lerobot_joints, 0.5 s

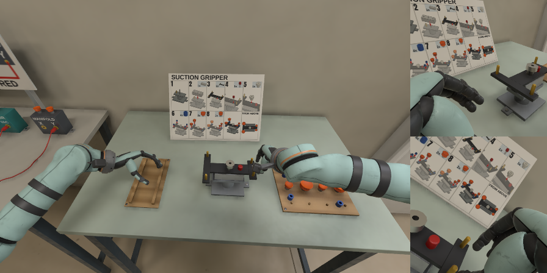R joints 58 59 -68 120 52 -79 114, 482 -140 155, 12 20 -97, 99 -7 11, 17, tips 12 18 104, 13 60 105, 5 36 62. L joints 17 47 -14 103 110 -68 33, 439 187 151, -26 -72 -65, -94 34 0, 55, tips 12 -6 105, 18 -73 106, 3 -73 106. Torso joints 341. Base. Camera 98 5 627, 73 4 -68, 6 -100 0
{"right_j1.pos": 58.5, "right_j2.pos": 58.6, "right_j3.pos": -67.9, "right_j4.pos": 120.0, "right_j5.pos": 52.3, "right_j6.pos": -79.0, "right_j7.pos": 113.9, "right_grip.pos": 22, "right_thumb_x.pos": 12.4, "right_thumb_y.pos": 18.4, "right_thumb_z.pos": 104.1, "right_index_x.pos": 12.8, "right_index_y.pos": 60.3, "right_index_z.pos": 104.9, "right_middle_x.pos": 5.4, "right_middle_y.pos": 36.4, "right_middle_z.pos": 62.4, "left_j1.pos": 17.3, "left_j2.pos": 47.3, "left_j3.pos": -14.3, "left_j4.pos": 102.6, "left_j5.pos": 110.4, "left_j6.pos": -67.7, "left_j7.pos": 32.7, "left_grip.pos": 68, "left_thumb_x.pos": 12.4, "left_thumb_y.pos": -5.7, "left_thumb_z.pos": 104.8, "left_index_x.pos": 17.7, "left_index_y.pos": -73.3, "left_index_z.pos": 105.8, "left_middle_x.pos": 3.0, "left_middle_y.pos": -73.3, "left_middle_z.pos": 105.6, "t1.pos": 341.0, "forward.pos": 0.0, "left.pos": 0.0, "turn_left.pos": 0.0}

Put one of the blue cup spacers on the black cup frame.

{"right_j1.pos": 47.0, "right_j2.pos": 66.4, "right_j3.pos": -64.1, "right_j4.pos": 126.5, "right_j5.pos": 41.8, "right_j6.pos": -81.2, "right_j7.pos": 135.7, "right_grip.pos": 23, "right_thumb_x.pos": 12.4, "right_thumb_y.pos": 17.7, "right_thumb_z.pos": 104.1, "right_index_x.pos": 12.8, "right_index_y.pos": 60.7, "right_index_z.pos": 104.9, "right_middle_x.pos": 5.4, "right_middle_y.pos": 36.4, "right_middle_z.pos": 62.5, "left_j1.pos": 17.4, "left_j2.pos": 47.4, "left_j3.pos": -14.3, "left_j4.pos": 102.6, "left_j5.pos": 110.4, "left_j6.pos": -67.7, "left_j7.pos": 32.8, "left_grip.pos": 68, "left_thumb_x.pos": 12.5, "left_thumb_y.pos": -5.4, "left_thumb_z.pos": 104.8, "left_index_x.pos": 17.7, "left_index_y.pos": -73.4, "left_index_z.pos": 105.8, "left_middle_x.pos": 3.0, "left_middle_y.pos": -73.5, "left_middle_z.pos": 105.6, "t1.pos": 340.4, "forward.pos": -0.1, "left.pos": 0.0, "turn_left.pos": 0.0}
